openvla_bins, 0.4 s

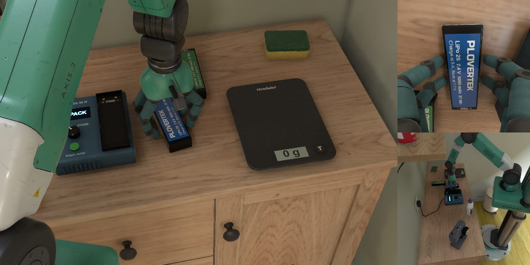R -57 -23 1063, 1 66 75, -93 28 -23, 56, tips 18 -36 147, 18 36 146, -18 36 147, -18 -36 147. Camera 805, -1 -66 -75

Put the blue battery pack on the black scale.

128 128 128 128 128 128 94 128 132 128 128 124 128 128 124 128 128 132 128
